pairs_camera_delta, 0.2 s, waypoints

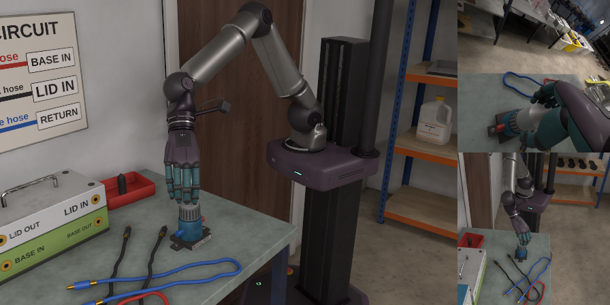R -86 87 1001, -2 92 40, 14 40 -91, 54, tips 15 12 124, 21 82 126, 4 82 126, -13 81 121, -27 84 110. Base. Camera 582, 0 -93 -37

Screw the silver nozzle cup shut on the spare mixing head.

position x=-3 y=-2 z=+0 rotation rx=-0.9 ry=-35.8 rz=-15.5 grip=+1 thumb thumb_x=+0 thumb_y=+0 thumb_z=+0 index index_x=+0 index_y=+0 index_z=+0 middle middle_x=+0 middle_y=+0 middle_z=+0 ring ring_x=+0 ring_y=+0 ring_z=+0 little little_x=-1 little_y=+0 little_z=-1 | base forward=+0 left=+0 turn_left=+0.0
